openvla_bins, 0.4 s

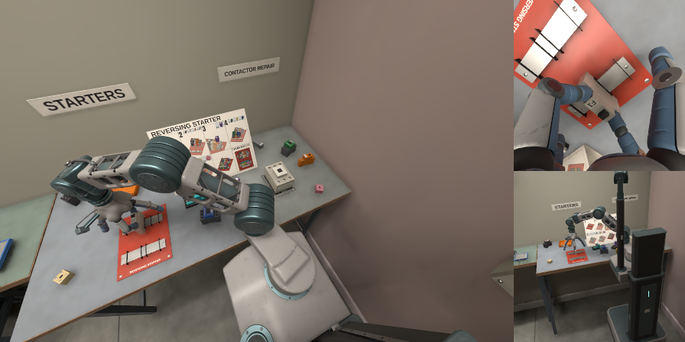R -474 183 659, 1 61 79, -42 -72 56, 38, tips 0 -27 155, 97 0 156, 0 30 156, -97 0 156. Base. Camera 697, 0 -63 -78

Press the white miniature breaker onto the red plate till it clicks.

128 125 124 128 128 128 38 128 114 137 128 128 128 128 151 143 128 128 128 128 128 128
